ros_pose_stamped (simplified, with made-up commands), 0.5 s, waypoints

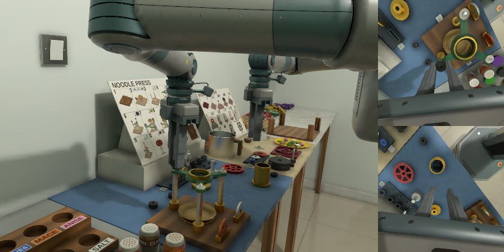R 414 -222 191, 0 0 -100, -61 79 0, 32. L 542 93 162, 0 0 -100, -86 51 0, 25. Base. Camera 151 808 449, 44 -87 -22, -89 -46 5
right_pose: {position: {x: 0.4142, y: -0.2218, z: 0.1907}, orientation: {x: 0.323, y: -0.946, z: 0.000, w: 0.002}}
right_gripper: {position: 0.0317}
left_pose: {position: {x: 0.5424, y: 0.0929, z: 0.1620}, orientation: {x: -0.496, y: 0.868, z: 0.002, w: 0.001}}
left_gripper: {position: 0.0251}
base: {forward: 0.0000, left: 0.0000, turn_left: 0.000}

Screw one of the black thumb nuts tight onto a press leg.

right_pose: {position: {x: 0.4143, y: -0.2219, z: 0.1902}, orientation: {x: 0.323, y: -0.946, z: 0.000, w: 0.003}}
left_pose: {position: {x: 0.5418, y: 0.0934, z: 0.1581}, orientation: {x: 0.133, y: 0.991, z: 0.002, w: 0.000}}
left_gripper: {position: 0.0001}
base: {forward: -0.0001, left: 0.0000, turn_left: 0.000}
